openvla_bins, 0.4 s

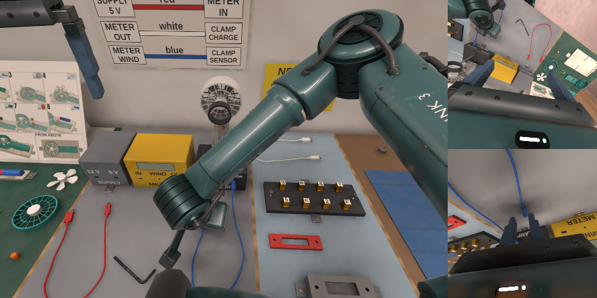R -41 157 497, 9 40 91, -98 -14 15, 26. L -218 -68 261, 0 74 67, -98 14 -16, 110. Base. Camera 495, 0 -74 -67

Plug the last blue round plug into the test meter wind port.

126 129 132 128 132 132 59 128 128 128 128 128 128 255 128 128 128
